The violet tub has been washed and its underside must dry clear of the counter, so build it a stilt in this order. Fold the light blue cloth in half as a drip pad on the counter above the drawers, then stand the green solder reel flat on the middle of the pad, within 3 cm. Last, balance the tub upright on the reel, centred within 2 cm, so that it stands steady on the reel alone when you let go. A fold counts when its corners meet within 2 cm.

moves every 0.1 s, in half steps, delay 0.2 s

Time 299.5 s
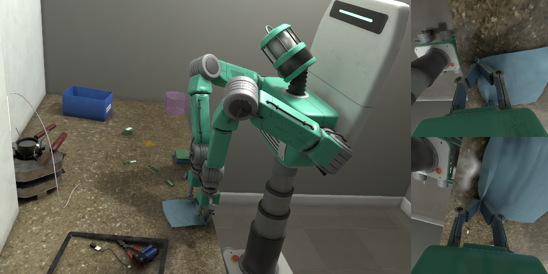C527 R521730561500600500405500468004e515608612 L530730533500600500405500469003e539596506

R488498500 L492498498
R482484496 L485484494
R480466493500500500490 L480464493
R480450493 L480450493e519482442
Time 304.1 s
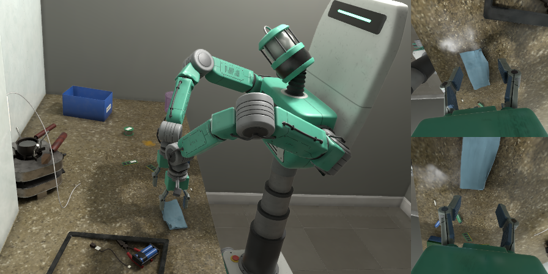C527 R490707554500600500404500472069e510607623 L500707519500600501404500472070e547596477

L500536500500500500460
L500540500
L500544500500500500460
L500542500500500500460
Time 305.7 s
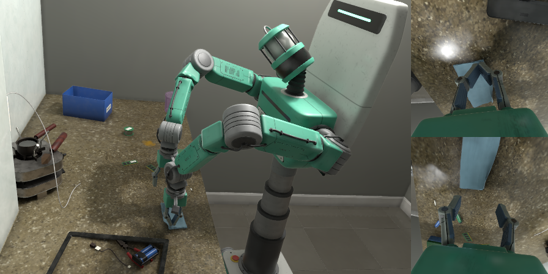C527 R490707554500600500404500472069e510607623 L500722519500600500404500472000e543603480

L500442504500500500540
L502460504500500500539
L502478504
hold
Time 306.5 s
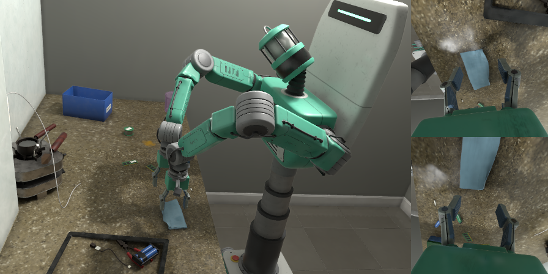C527 R490707554500600500404500472069e510607623 L500707519500600500404500472070e547595478

R491496530500512500500 L522488477
R484496550500520500500 L534482458e529490457
R477496567500528500503 L546476443
R467496586500538500500 L552474433
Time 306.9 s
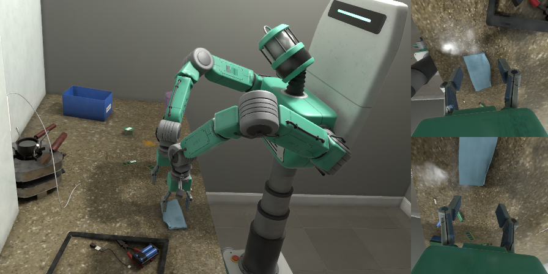C527 R487707560500600500402500481069e509605627 L504706514500600500404500472070e551592473

R460498602500544500504e490486569 L554472432
R456496611500546500500e490490574 L554472432
R458498614500548500505e493492575 L553472430
R457496613501548502500e498490572 L553472430
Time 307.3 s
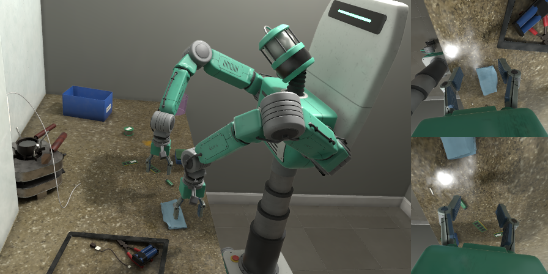C527 R479707581500600500401500512073e508601642 L516700498499600501404499472070e565587460

R457498613501548502500 L555472429
R457498613500548500500 L554472432
R457498613500548500503 L548474437e573504454
R455496613500548500500 L538480452e556510465
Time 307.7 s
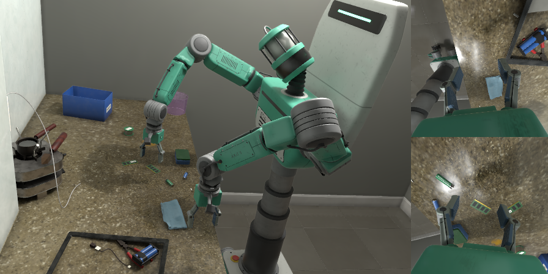C527 R469707605500600500412500548075e508598658 L527695482499600501404499472070e582585448

R455496613500548500500 L526486468
R455498614502550499500e504514557 L513492486
R457500613503548501500
R457500613501548502500
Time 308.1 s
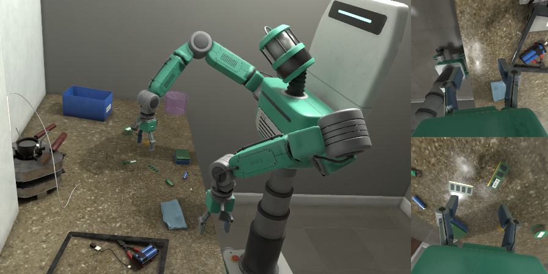C527 R460707627500600500432500573078e510598669 L533692475499600501404499472070e592586442

R457498613500548500504 L501496502
R457496613500548500500
R457498613501548502505e501532540
R457500610501548502500
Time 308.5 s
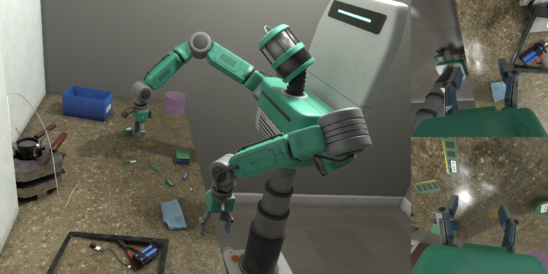C527 R449707655500600500468500595078e511602683 L533692475500600500404500472070e592585442

R458502607500546500500
R462512601501542502500
R466522592501538502500
R470532578503532501500
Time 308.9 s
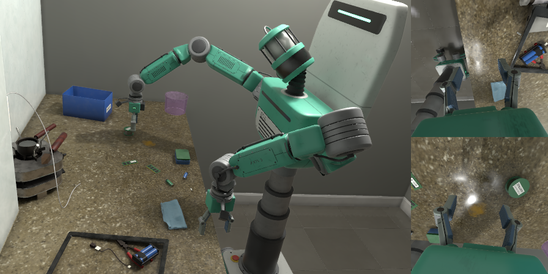C527 R439709678500600499503501600083e511610690 L533692475500600500404500472070e592585442

R475536566503526501500
R484530545501518502500
R492520527501510502500
R497508511501504502500
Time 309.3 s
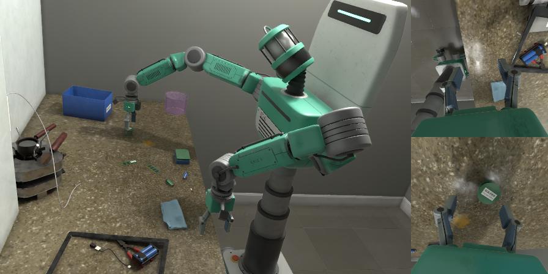C527 R433716692500600500522500598083e509620690 L533692475500600500404500472070e592585442

R501500502
hold
R504496498500500500500
hold
hold
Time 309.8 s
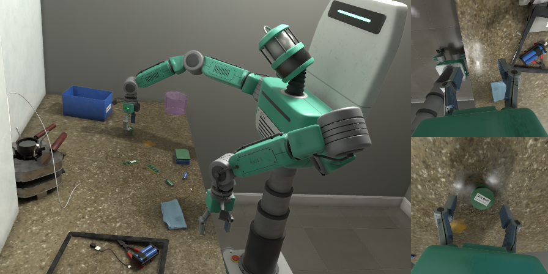C527 R432719695500600500525500597083e508624690 L533692475500600500404500472070e592585442

hold
hold
R504494498 L504498498
R504494495 L504498495
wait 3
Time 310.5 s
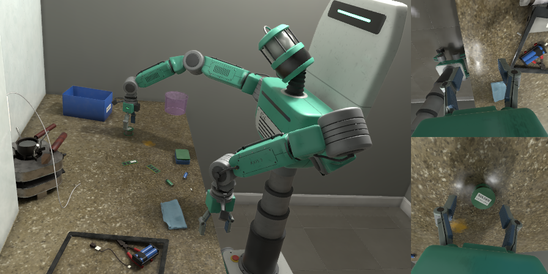C527 R432719694500600500525500597083e508624690 L533692475500600500404500472070e593585442

R503506501
R502518504
R500526504
R498528505500500500460
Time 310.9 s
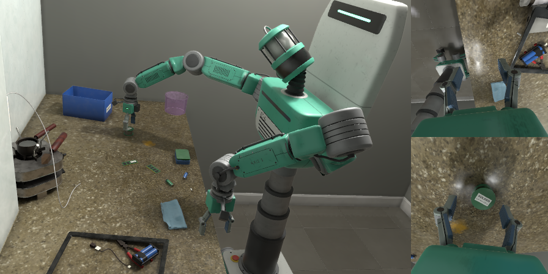C527 R432720694500600500525500597083e508625690 L533692474500600500404500472070e593586442

R500526504500500500460
R499520503501500502460
R501508502
R504500500500500500460
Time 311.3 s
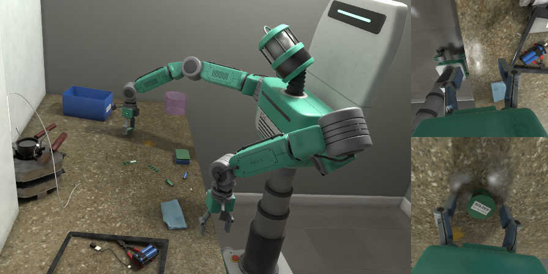C527 R432727696500600500525500597078e507631689 L533692475500600500404500472070e593586442

R504496498500500500460
R504496498500500500490
R504496498500500500490
R502496499500500500490
hold
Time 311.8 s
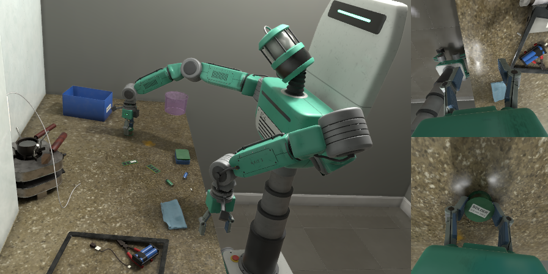C527 R432728696500600500525500597045e507633688 L533692475500600500404500472070e593585442

hold
R504496500
hold
R504494500
R504480495
R506462490500498500500
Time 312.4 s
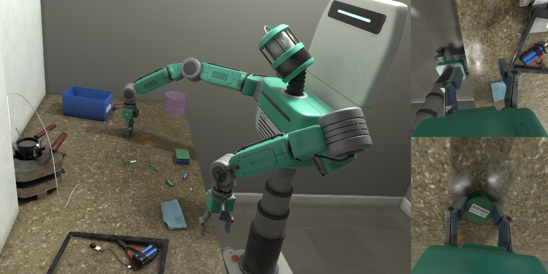C527 R431728696500600500525500597045e507633688 L533692474500600500404500472070e593586442

R510438481500494500500e509454509
R518422470500492500500e514438513
R526424447500492500500
R537440425500490500500
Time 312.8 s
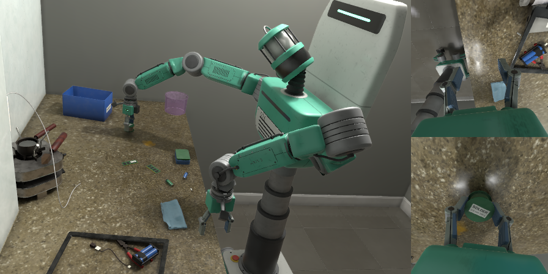C527 R433717692500600500521500598045e509622691 L533692475500600500404500472070e593585442

R544462405500488500500
R549482394499488498500
R551494388499490498500
R550496386500490500500e495468453
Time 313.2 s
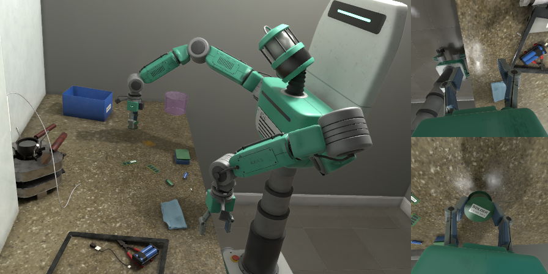C527 R442709673500600500513500599045e511606687 L533692475500600500404500472070e593585442

R552496387500488500500e494474451
R552496387499488498500e493478445
R551496388499490498500e492480436
R551496388500490500500e492484431
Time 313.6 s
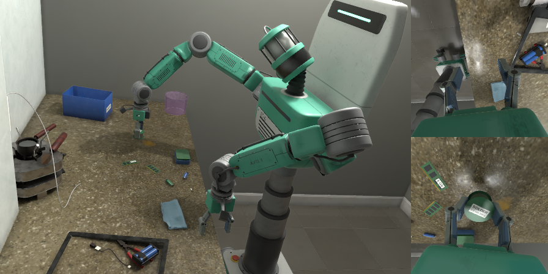C527 R453709648500600500505500600045e511598676 L533692474500600500404500472070e593585442

R552496390500488500500
R552496390500488500500
R549496389497490499500
R549496389497490499500
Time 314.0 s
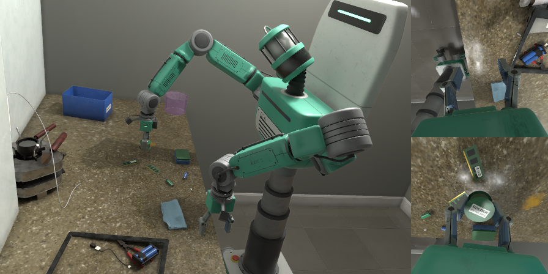C527 R462709626500600501497499600045e511594664 L533692474500600500404500472070e593585442

R552496390500488500500e503500426
R551496393500488500500
R551498393498488501500
R550498391498488501500
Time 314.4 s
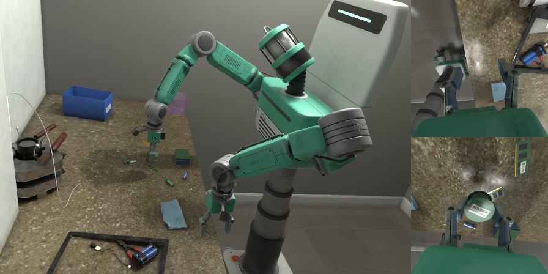C527 R474709598500600501488499599045e512592643 L533692474500600500404500472070e593585442

R550496391499490498500
R550496391499490498500e513520427
R551498393498490501500e515524428
R550500395498490501500
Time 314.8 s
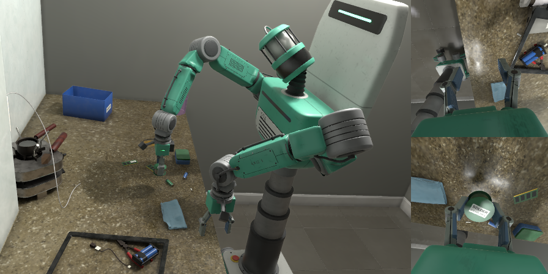C527 R485709573500600501480499598045e516594625 L533692474500600500404500472070e592585442

R547506399498490501500
R545514403498492501500e509548438
R542526413e496566455
R535530426499498498500e489574467
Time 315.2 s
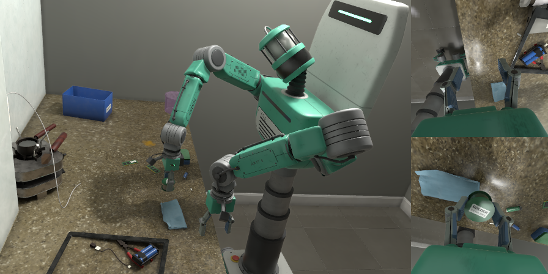C527 R495711550500600501473499596045e520600609 L533692474500600500404500472070e592585442

R526526447e489566479
R515518469498500501500e492548486
R509508488e496528493
hold
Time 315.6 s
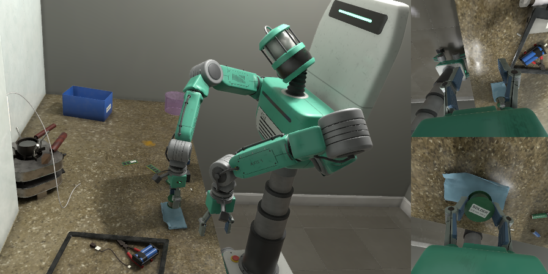C527 R500717538501600501472499596045e518611605 L533692474500600500404500472070e592585443

hold
hold
hold
hold
R500498504
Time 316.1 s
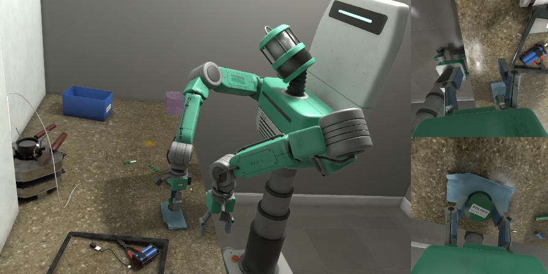C527 R501718537500600500472500596045e518613604 L533692474500600500404500472070e592585443

R499498507
hold
hold
hold
R501504502503500496500
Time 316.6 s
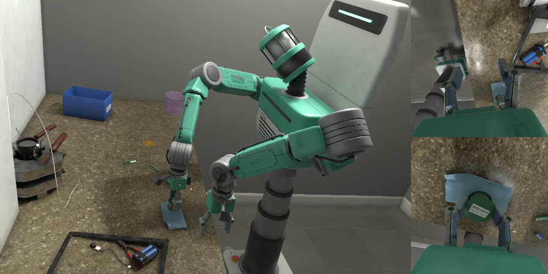C527 R501718538500600500472500596045e518613605 L533692474500600500404500472070e592585443

R501512502505500493500
R500522504507500487500
R500526504507500487500
R499524503504500491500e494552494
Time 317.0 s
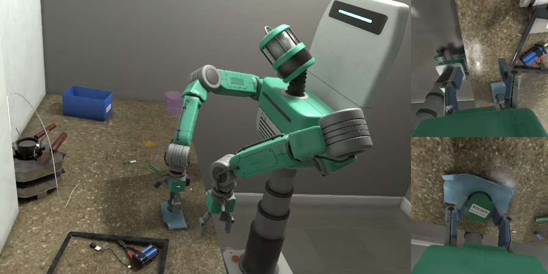C527 R500721538506600504472498596045e517619604 L533692474500600500404500472070e592585443

R501518502503500496529e496540497
R502514504e496532497
R502512504e502520495 L502496504
hold
